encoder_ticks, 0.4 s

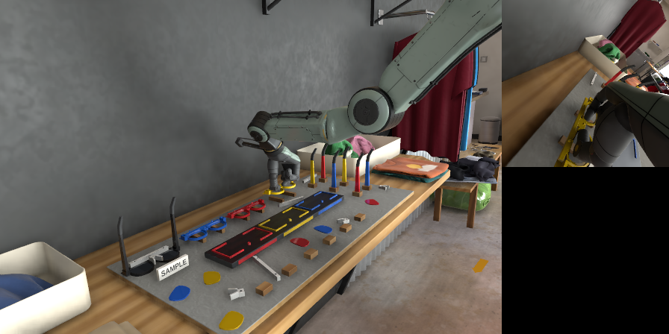R joints -19 36 50 -37 -83 87, 725 96 43, 0 0 -100, 43 -90 0, 10, tips 23 34 129, 24 75 131, 8 52 81, -14 48 73. Torso joints 743. Base. Camera -265 715 436, 86 -44 -26, -47 -88 -5
1830,2458,2621,1625,1100,3042,10,23,34,129,24,75,131,8,52,81,-14,48,73,743,0,0,2048

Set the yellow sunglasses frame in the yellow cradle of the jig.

1830,2455,2640,1626,1086,3032,0,22,38,127,24,70,128,8,53,77,-14,50,70,743,0,0,2048
